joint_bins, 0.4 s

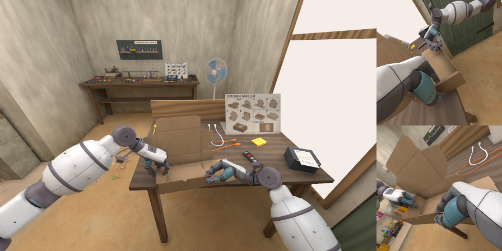R joints 35 28 -8 110 80 -63 35, 638 -94 876, -22 90 -37, 97 18 -15, 0, tips 21 44 153, 29 61 153, 5 64 154. L joints 70 44 -43 105 83 -76 -38, 670 143 870, 0 0 -100, -16 99 0, 16, tips 21 -33 154, 23 -84 155, 9 -55 91. Torso joints 436. Base. Head 0 31. Camera 226 -1 1413, 85 0 -52, 0 -100 0

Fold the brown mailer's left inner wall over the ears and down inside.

128 128 128 128 128 128 128 0 128 128 128 128 128 128 128 128 128 130 128 129 129 129 126 129 15 128 122 128 128 126 128 128 128 128 128 128 128 128 128 128
